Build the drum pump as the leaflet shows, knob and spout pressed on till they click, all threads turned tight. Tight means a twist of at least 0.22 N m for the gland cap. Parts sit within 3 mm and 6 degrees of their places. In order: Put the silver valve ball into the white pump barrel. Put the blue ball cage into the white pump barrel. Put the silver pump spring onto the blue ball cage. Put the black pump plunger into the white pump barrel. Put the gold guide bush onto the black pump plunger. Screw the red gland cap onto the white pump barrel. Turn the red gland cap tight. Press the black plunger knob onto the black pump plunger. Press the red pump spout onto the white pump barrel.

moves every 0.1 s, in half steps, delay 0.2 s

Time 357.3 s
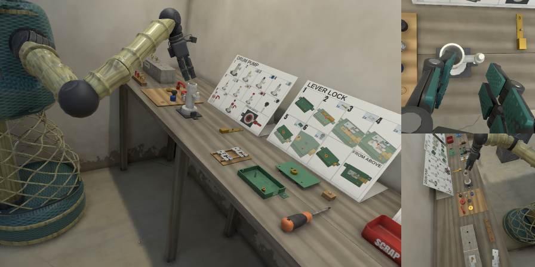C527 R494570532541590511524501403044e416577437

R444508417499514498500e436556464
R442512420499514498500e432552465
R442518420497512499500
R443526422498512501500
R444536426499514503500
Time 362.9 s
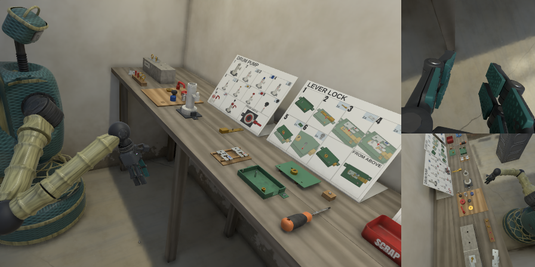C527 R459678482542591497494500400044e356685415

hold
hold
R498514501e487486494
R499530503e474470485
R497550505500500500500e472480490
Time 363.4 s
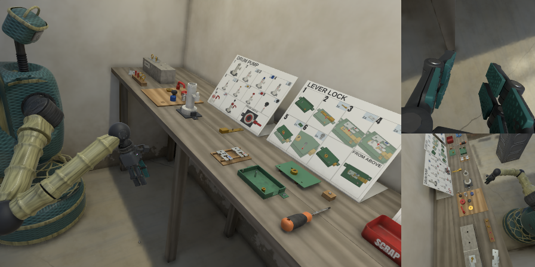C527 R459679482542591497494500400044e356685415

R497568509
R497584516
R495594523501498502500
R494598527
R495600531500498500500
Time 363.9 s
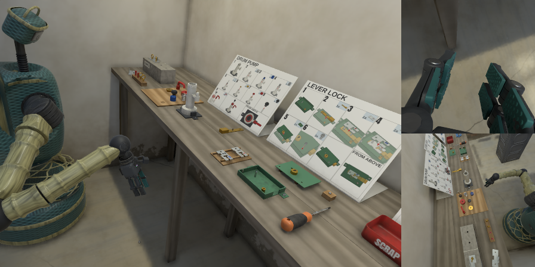C527 R458697485542591497494500400044e348683413

R493598532500498500500
R494598533501496502500
R495598535
R493598536501498502500e511518507
R493596538501498502500e515520508
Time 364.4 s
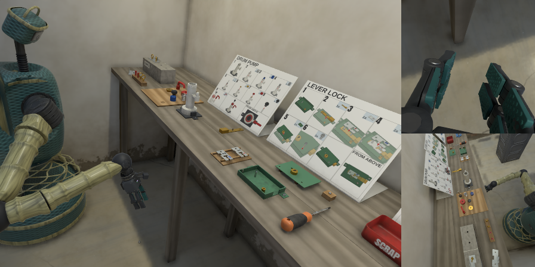C527 R457725494540592498496500400044e347684413

R495594537e522516510
R495594537501496502500e522518510
R493596536
R493596538501498502500
R495596537501498502500e531526517
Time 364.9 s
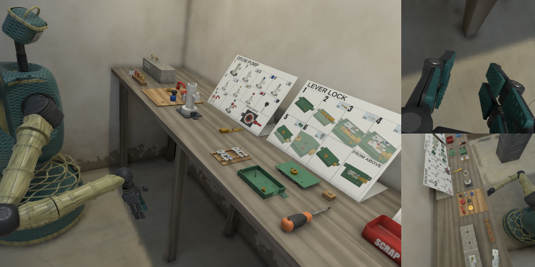C527 R455752504538592499498500400044e352689415

R497596535501496502500e525534519
R497596535e524540524
R497596535e523542526
R498596532501498502500e519544527
R499598528e514550531
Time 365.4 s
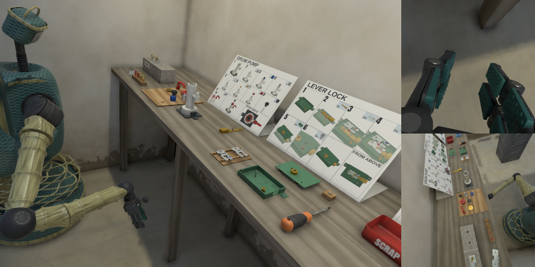C527 R454782515537593499500499400044e362699422

R498596526503498501500e507554534
R499588521e502552531
R501578516500498500500e499548530
R502566512
R502550508
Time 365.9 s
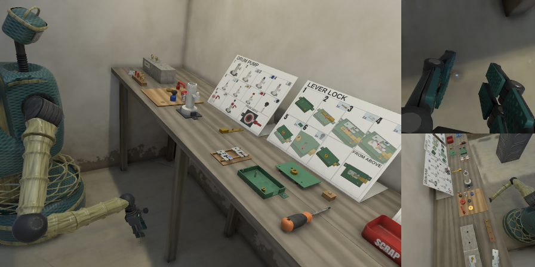C527 R454808521536593500501500400044e365714431

R503534501
R500520500
R500508500
hold
hold
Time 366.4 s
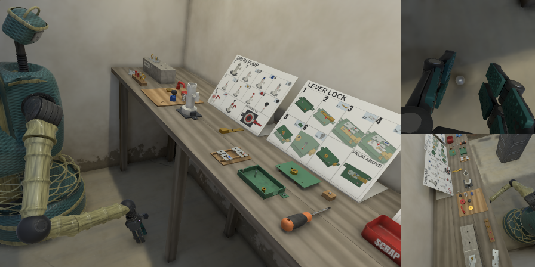C527 R454817522536593500502500400044e364718434

hold
hold
hold
R502500499
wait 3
R500500500500500500488
R501504502
R499508504
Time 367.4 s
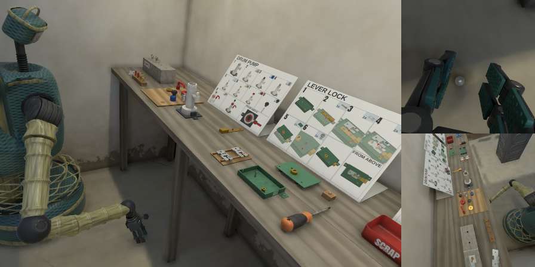C527 R454817522536593500502500400044e364718435

R499508504
R501508502
R501510502
R501510502
R501508502
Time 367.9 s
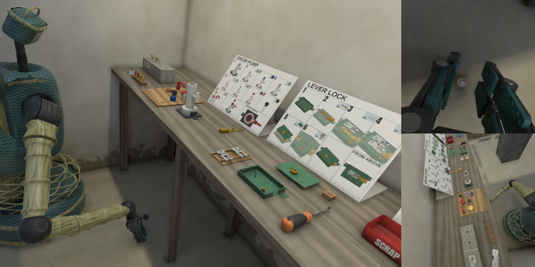C527 R454819523536593500502500400032e364720436

R499508503
R498508501
R500508500
R500510500
R500510500
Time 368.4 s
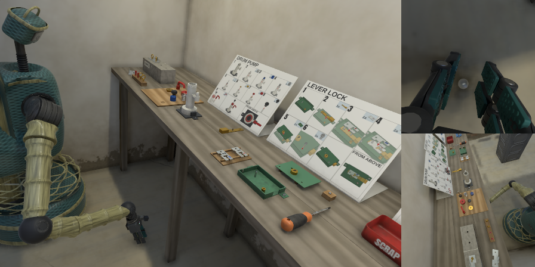C527 R454821523536593500502500400032e364721437

R500508500
R500508500
R500508500
R500508500
R500508500e508494499
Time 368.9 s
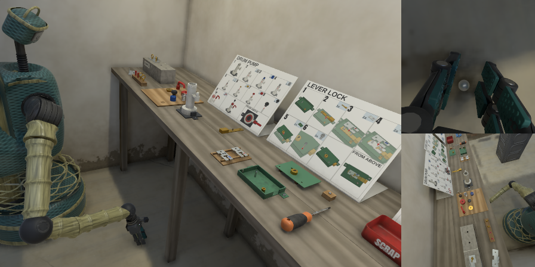C527 R454824523536593500502500400032e364723438

R500508500e514490498
Re508494498
hold
hold
R500500500
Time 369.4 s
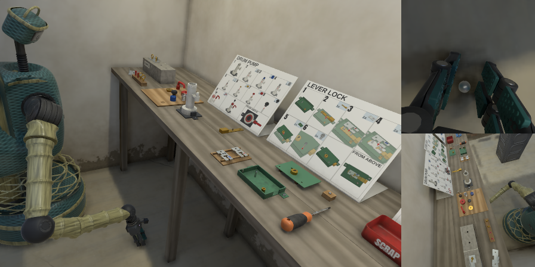C527 R454826523536593500502500400032e366722438

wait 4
R500500500500500500476
R500498500
hold
hold
hold
R500498500500500500494
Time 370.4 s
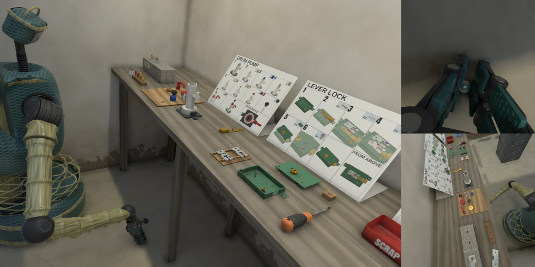C527 R454826523536593501502500400014e366722438

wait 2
R500484500
R501466497
R501444496
R501424491
R503406484e509442463
R504398480500502500500
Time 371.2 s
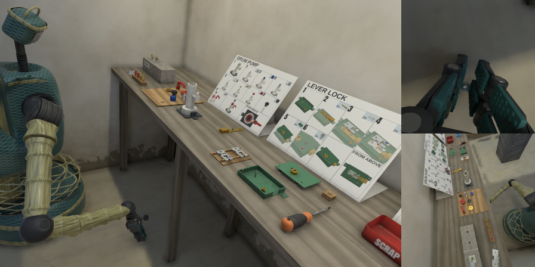C527 R454817523536593501502500400014e367717435

R503396476499502498500
R503394472499502498500e496434461
R505394469499502498500e486440464
R506396467499502498500e479446469
R505396465499504498500e474452471
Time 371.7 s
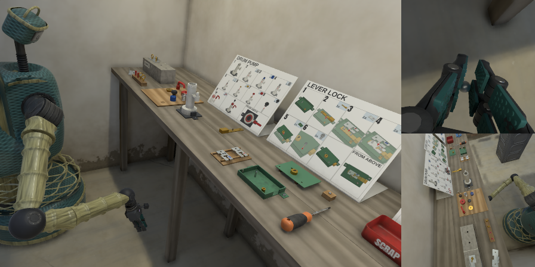C527 R455788516537593501501501400014e367699424

R505396465e469460474
R505396463499502498500e463466478
R505396463499502498500e463472483
R505398463497504499500e465478484
R504398461497504499500e468482487
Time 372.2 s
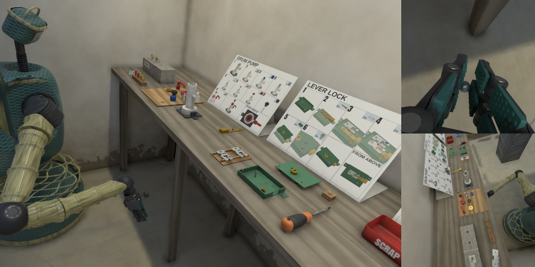C527 R456759506538592500499501400014e359687416

R504396461499502498500
R506396460499502498500
R507396462499504498500
R505396463499504498500
R503396463
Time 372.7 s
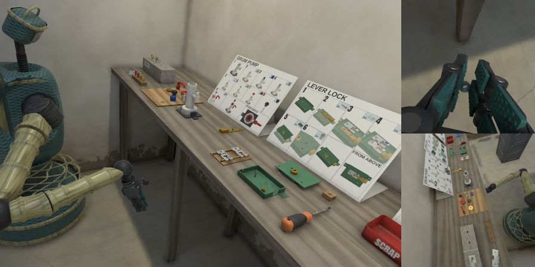C527 R457731495540592499497501400014e349681412

R505396465499502498500
R507394468e504496499
R505394471499504498500e511496501
R504400473e517492501
R502410480
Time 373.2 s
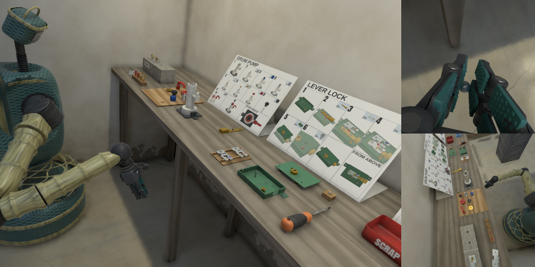C527 R458702486542591499495501400014e346679411

R502426487
R501440491
R501458497
R502474499
hold
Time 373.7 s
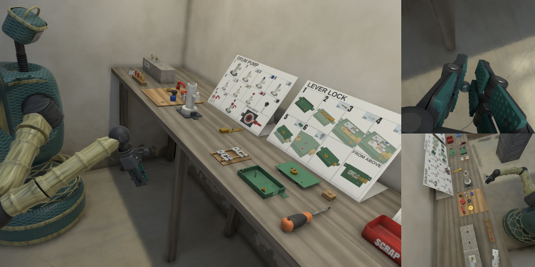C527 R459681482542591498494500400014e351677411

hold
R500498500
hold
hold
R500496500
R500488500e500488500
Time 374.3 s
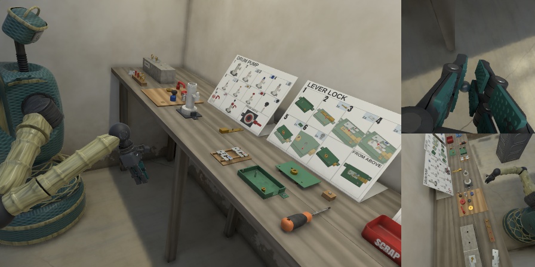C527 R459679482542591498494500400014e353676411

R498478501e498478501
R498470501e498470501
R500466500e498464501
R500458500e500456500
R498450501e502454499
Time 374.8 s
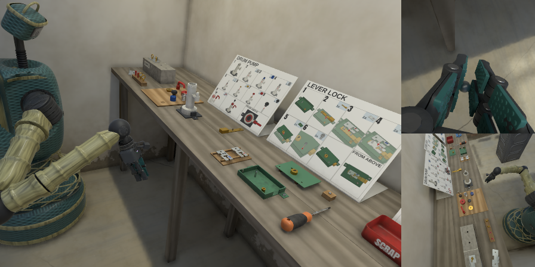C527 R459674482542591498494500400014e352672411

R498444501e506456500
R501452502e504460501
R501456502e503458501
R500458500e500456500
R498458501e500458500
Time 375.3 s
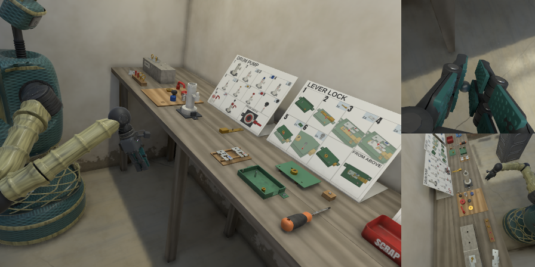C527 R459660482542591498494500400014e353660411

R499460503e500462500
R501458502e500460500
R500456500e500456500
R500458500e498458501
R498458501e498458501
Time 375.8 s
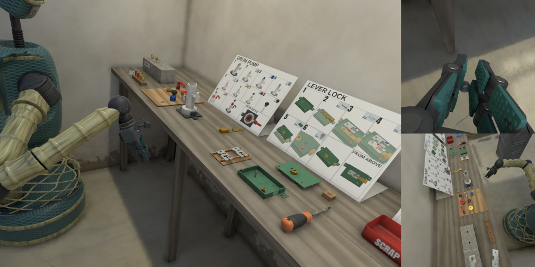C527 R459649482542591498494500400014e353648411

R498456501e500456500
R498458501e500458500
R500458500e502460499
R501462502e500464500
R501460502e500462500
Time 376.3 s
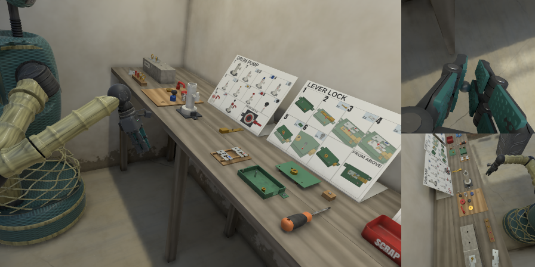C527 R459636482542591498494500400014e353634411

R500458500e500458500
R498460501e500460500
R498460501e500462500
R500462500e500462500
R501462502e500464500
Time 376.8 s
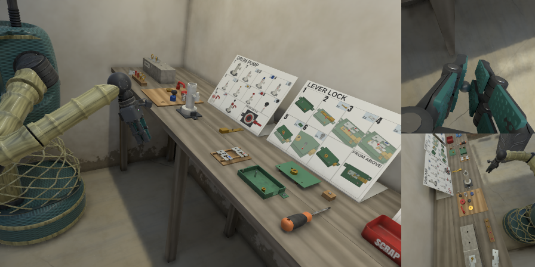C527 R459626482542591498494500400014e353625411

R499460503e500462500
R498462501e498460501
R498458501e500458500
R500458500e500460500
R500460500e500460500
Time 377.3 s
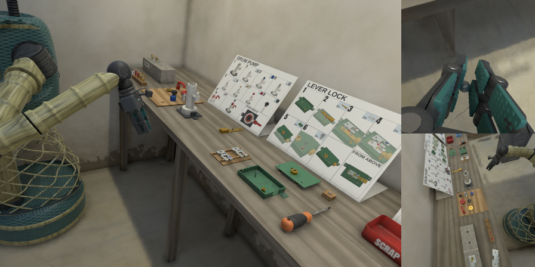C527 R459616482542591498494500400014e353615411

R500462500e500462500
R499466503e498464501
R499474503e494466500
R498484501e496478501
R500492500e497492499
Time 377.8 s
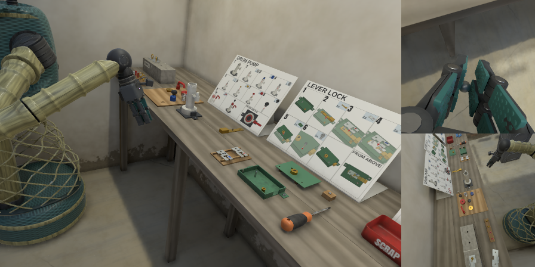C527 R459606482542591498494500400014e353604411

R500496500
hold
hold
R500482500499500498500
R504466499
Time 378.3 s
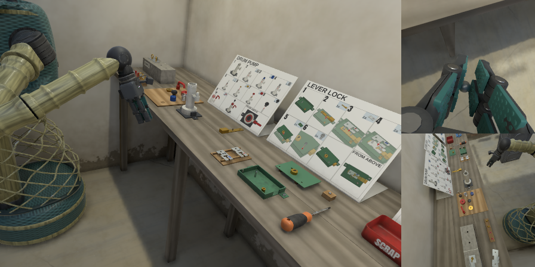C527 R459604482542591498494500400014e352601411

R507448502499498498500
R511432509499496498500
R518418517499494496500e557470507
R525410525499492496500e557440500
R533412538499490498500e566434504
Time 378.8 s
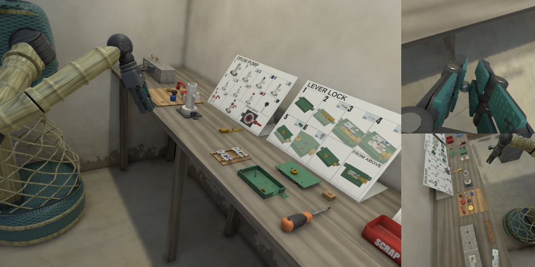C527 R461591483544590498496500400014e358599412

R539420550499488498500e586448520
R548432562500488500500e593454527
R552444569500488500500e592456531
R552456576500488500500
R552462582499488503500
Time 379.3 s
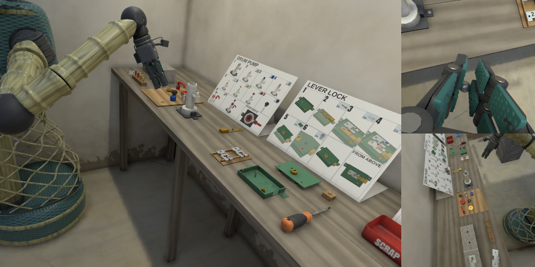C527 R472570495544590503506500400014e379584415

R551468586499488503500
R550474589499486503500
R548480590499486504500
R549484591499488504500
R549494591499488504500
